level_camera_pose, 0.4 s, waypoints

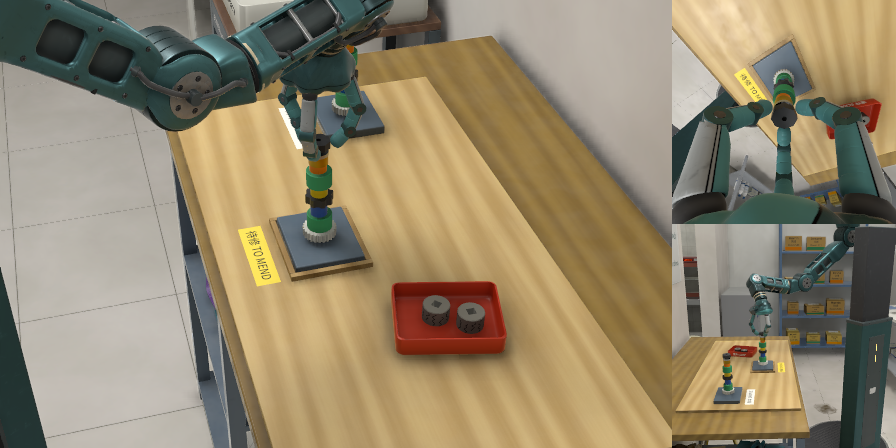R -23 770 1161, 0 100 -1, 73 -1 -68, 33, tips 0 -25 152, 22 12 152, -22 12 152. Base. Camera 962, 0 62 79, 100 0 0
R494693540500600499573499432033t500500500i500500500m500500500 B500500500

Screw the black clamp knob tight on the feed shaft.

R494692541501600500599499484025t500504500i497498500m504498499
